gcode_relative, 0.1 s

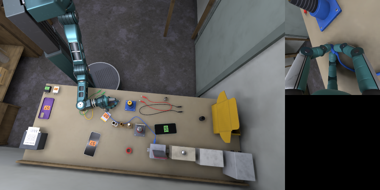R 136 -527 18, 73 -11 -67, -67 10 -74, 9, tips 0 -13 152, 11 6 152, -11 7 152. Base. Camera 199 -856 1072, 13 27 -95, 91 -40 1

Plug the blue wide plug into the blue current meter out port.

G91 G1 X-0.2 Y-0.1 Z1.9 A0.0 B0.0 C0.0 S0.0
